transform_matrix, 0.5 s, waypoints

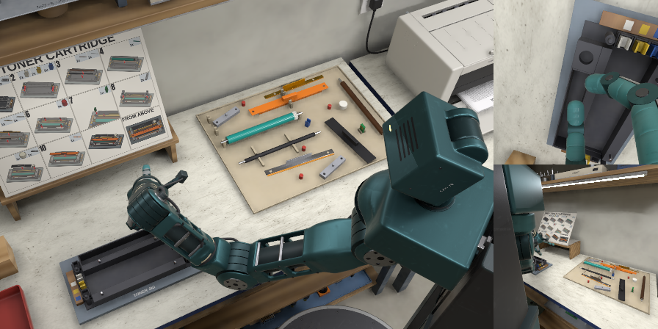R 567 111 111, 16 -10 -98, -65 73 -18, 92, tips 0 -122 127, 17 10 153, -17 10 152. Base. Camera 36 581 1252, 30 -51 -80, -85 -53 3
matrix: -0.739 -0.655 0.159 0.567 -0.672 0.734 -0.100 0.111 -0.051 -0.181 -0.982 0.111; gripper: 0.092; thumb: 0.000 -0.122 0.127; index: 0.017 0.010 0.153; middle: -0.017 0.010 0.152
base: 0.000 0.000 0.000

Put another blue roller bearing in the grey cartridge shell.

matrix: -0.863 -0.461 0.206 0.505 -0.501 0.830 -0.244 -0.079 -0.059 -0.314 -0.948 0.128; gripper: 0.091; middle: -0.018 0.010 0.153
